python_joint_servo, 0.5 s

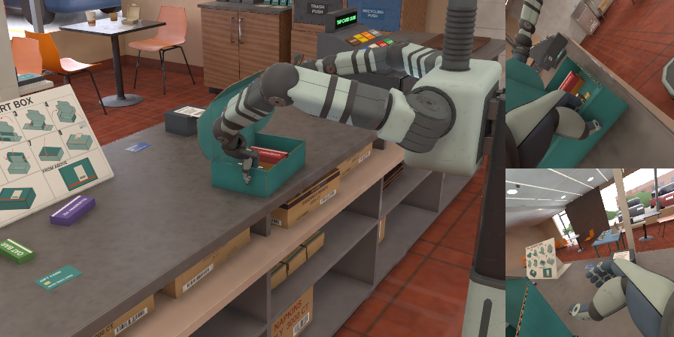R joints 92 46 73 62 1 -30 -11, 695 -196 1133, 8 94 -35, 100 -9 -2, 52, tips 12 7 104, 18 72 105, 4 72 105, -11 72 102. L joints 112 27 36 81 8 -40 -102, 542 123 984, 2 0 -100, -1 100 0, 3, tips 13 -31 104, 19 -47 105, 3 -47 104, -10 -47 102. Torso joints 817. Base. Camera -223 1405 1654, 47 -79 -39, -87 -50 -2
right.servo_j([1.609, 0.797, 1.271, 1.086, 0.017, -0.524, -0.198])
right.gripper.move(0.052)
right.move_thumb(0.012, 0.007, 0.104)
right.move_index(0.018, 0.072, 0.105)
right.move_middle(0.004, 0.072, 0.105)
right.move_ring(-0.011, 0.072, 0.102)
left.servo_j([1.957, 0.463, 0.626, 1.416, 0.134, -0.698, -1.778])
left.gripper.move(0.003)
left.move_thumb(0.013, -0.031, 0.104)
left.move_index(0.019, -0.047, 0.105)
left.move_middle(0.003, -0.047, 0.104)
left.move_ring(-0.010, -0.047, 0.102)
torso.move(0.817)
base.move(0.000, 0.000, 0.000)

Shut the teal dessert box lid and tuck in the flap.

right.servo_j([1.636, 0.833, 1.257, 1.287, 0.021, -0.391, -0.197])
right.gripper.move(0.053)
left.servo_j([1.941, 0.460, 0.625, 1.408, 0.131, -0.695, -1.778])
left.gripper.move(0.000)
left.move_thumb(0.018, -0.070, 0.080)
left.move_index(0.016, -0.028, 0.096)
left.move_middle(0.003, -0.040, 0.102)
left.move_ring(-0.009, -0.040, 0.099)
